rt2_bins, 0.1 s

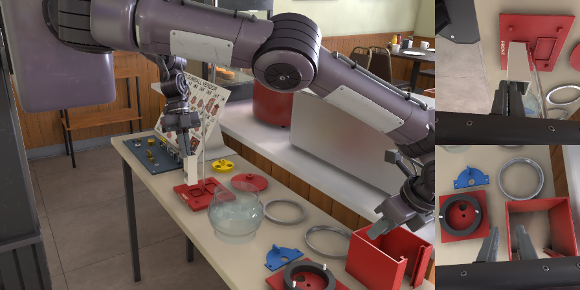R 559 -458 153, 0 47 -88, 100 1 0, 25. L 375 89 153, -2 -40 -91, 100 -6 0, 2. Base. Camera -65 -845 618, 47 79 -39, 86 -50 1

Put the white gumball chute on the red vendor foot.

0 128 128 128 128 128 128 196 130 125 123 128 128 130 254 128 128 128
